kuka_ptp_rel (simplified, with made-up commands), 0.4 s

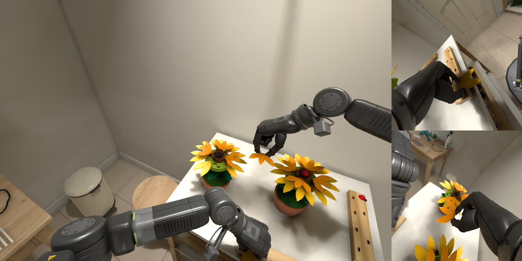R joints 68 84 -66 108 111 -59 -27, 395 -336 1051, -7 11 -99, 68 73 4, 2, tips 15 34 124, 16 58 125, 6 44 72, -10 41 64, -21 39 58. L joints 53 -8 -91 81 78 -56 -54, 219 -242 840, 8 -13 -99, 68 74 -5, 11, tips 16 -28 124, 15 -64 125, 7 -44 74, -10 -41 66, -22 -39 59. Torso joints 362. Base. Head -16 39. Camera 76 -28 1465, 74 -21 -64, -28 -96 0

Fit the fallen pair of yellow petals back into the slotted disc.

R: GRIP(0.2)
L: PTP_REL {A1 0.03, A2 -0.26, A3 -0.02, A4 -0.36, A5 0.05, A6 -0.11, A7 -0.02}
L: GRIP(4.7)
L: SET_thumb({thumb_x -1.6, thumb_y -5.7, thumb_z -0.1})
L: SET_index({index_x 0.1, index_y 4.3, index_z 0.0})
